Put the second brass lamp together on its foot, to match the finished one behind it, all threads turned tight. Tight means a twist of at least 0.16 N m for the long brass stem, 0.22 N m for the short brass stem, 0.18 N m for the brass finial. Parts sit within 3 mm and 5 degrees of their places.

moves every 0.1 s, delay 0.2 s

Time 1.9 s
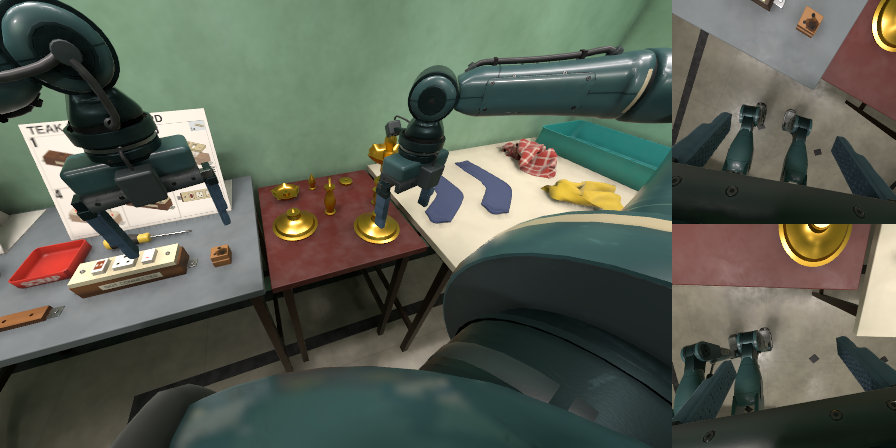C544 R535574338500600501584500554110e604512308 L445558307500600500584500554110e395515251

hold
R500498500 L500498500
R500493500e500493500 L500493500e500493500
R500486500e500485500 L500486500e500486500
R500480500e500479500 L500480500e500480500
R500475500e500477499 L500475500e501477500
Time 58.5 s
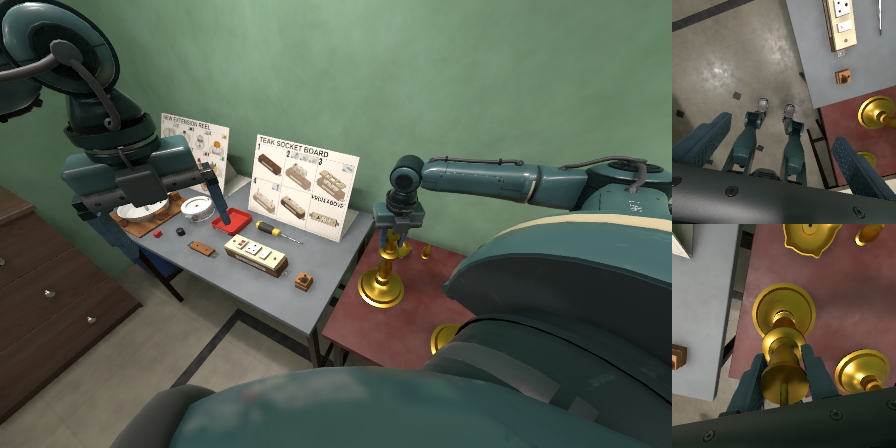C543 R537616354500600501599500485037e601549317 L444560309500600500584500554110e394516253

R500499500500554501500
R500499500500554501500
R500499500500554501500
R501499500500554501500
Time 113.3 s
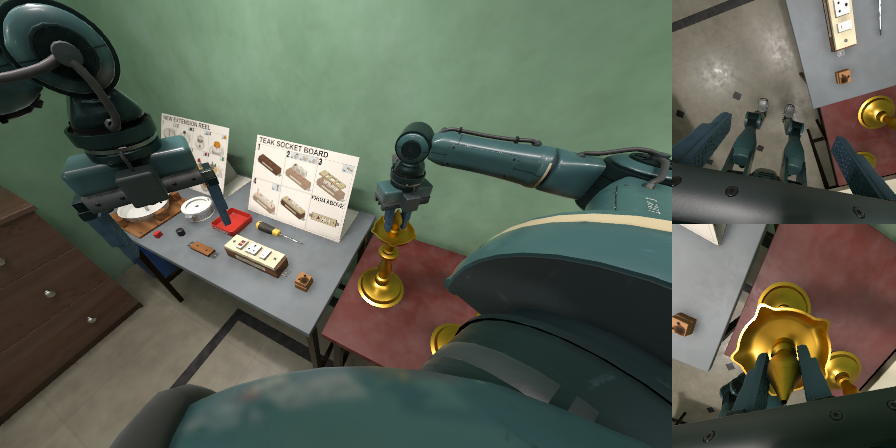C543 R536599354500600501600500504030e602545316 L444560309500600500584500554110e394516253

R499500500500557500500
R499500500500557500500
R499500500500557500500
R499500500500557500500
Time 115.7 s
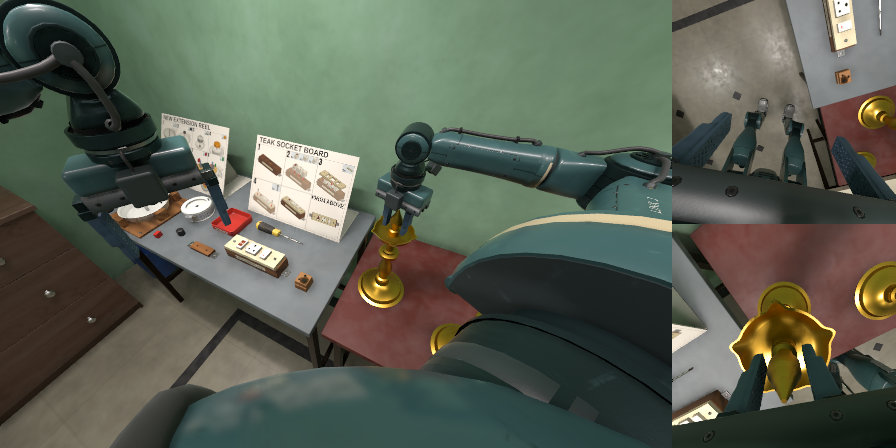C543 R537599354500600501578501437040e602545316 L444560309500600500584500554110e394516253

R500500500500443500500
R500500500500443500500
R500500500500443500500
R500500500500443500500e500497501
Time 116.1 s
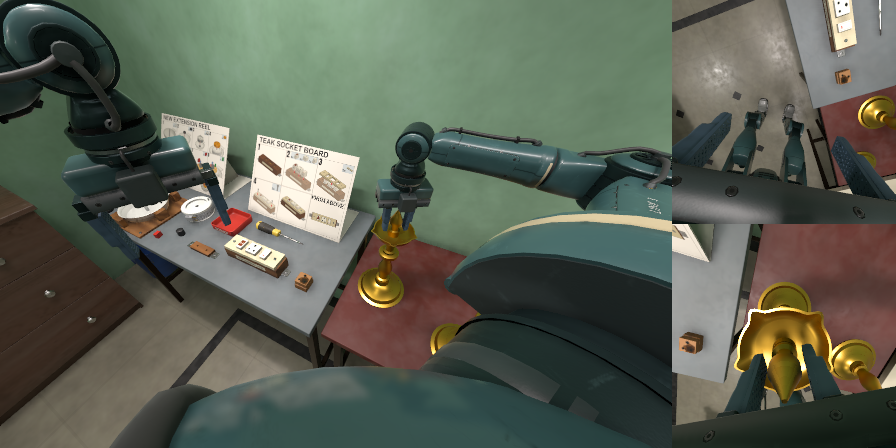C543 R536599354499600501599500514040e602545316 L444560309500600500584500554110e394516253

R500500500500443500500
R500500500501443500500
R500500500500443500500
R500500500500444500500
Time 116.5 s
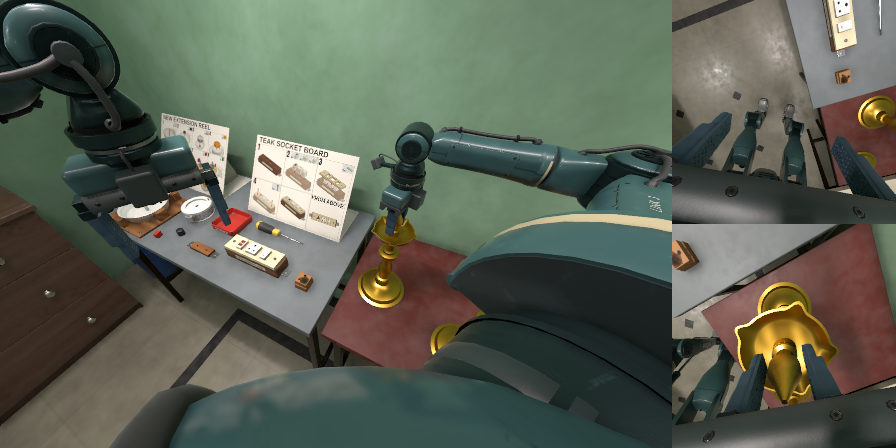C543 R536599354499600500557500582040e602545316 L444560309500600500584500554110e394516253

R500500500500444500500
R500500500501443500500
R500500500501443500500
R500500500500443500500
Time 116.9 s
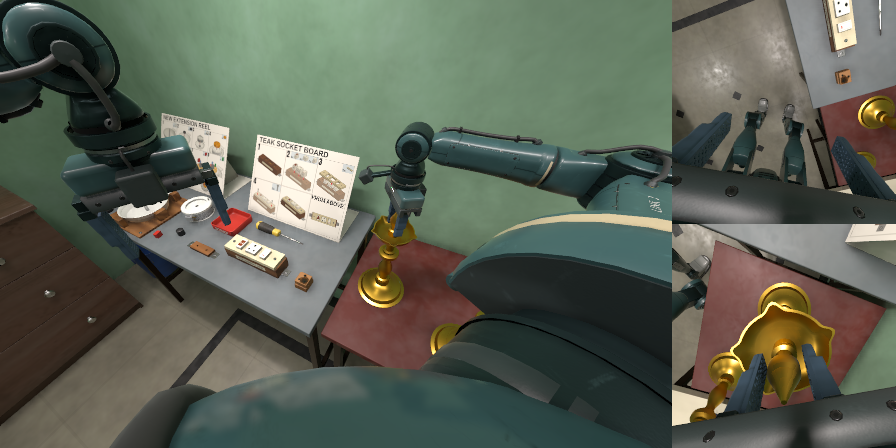C543 R536599354499600500479500598040e602545316 L444560309500600500584500554110e394516253

R500500500500443499500
R500500500500443500500
R500500500500447500500
R500500500500466500500
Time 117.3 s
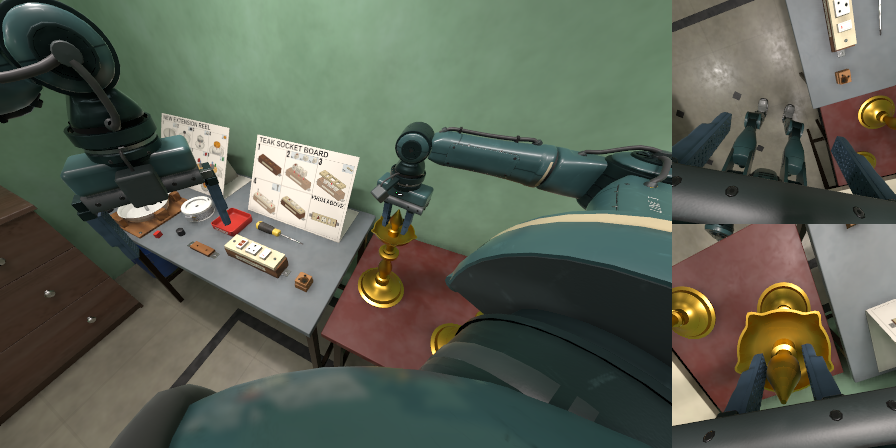C543 R536599354500600501414500551040e602545316 L444560309500600500584500554110e394516253

R500500500
R500500500500498500500
hold
R500500500500500500477
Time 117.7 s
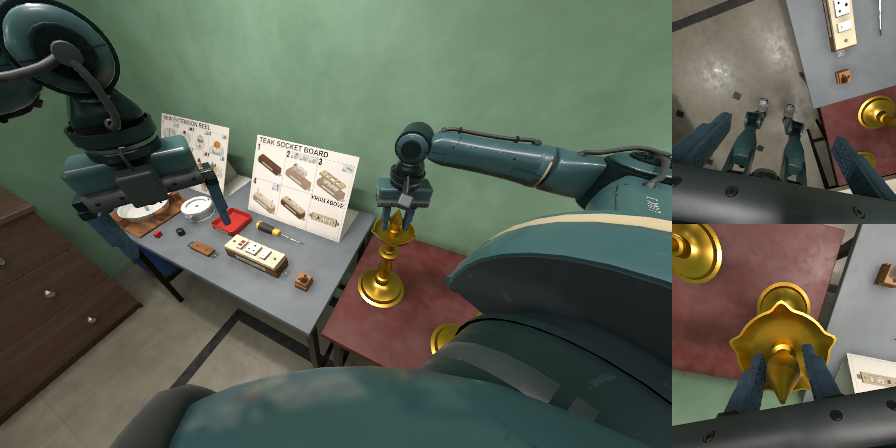C543 R536599354500600500400500503040e602545317 L444560309500600500584500554110e394516253

hold
hold
hold
R499500500500503500500
